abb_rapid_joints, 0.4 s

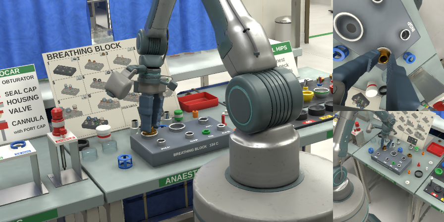R joints -8 34 109 16 44 -41, 510 116 81, -13 17 -98, -58 79 22, 23. Torso joints 161. Base. Camera -941 559 673, 89 -31 -34, -35 -93 -6
MoveAbsJ [-8.0,33.9,109.5,16.1,43.6,-40.6], vmax, fine, tool0;
g_MoveTo 23.3;
Set_torso [160.7];
Set_base [0.0,0.0,0.0];

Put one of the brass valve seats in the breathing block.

MoveAbsJ [-8.0,34.3,109.5,16.2,43.1,-40.8], vmax, fine, tool0;
g_MoveTo 19.0;
Set_base [0.2,0.1,0.0];
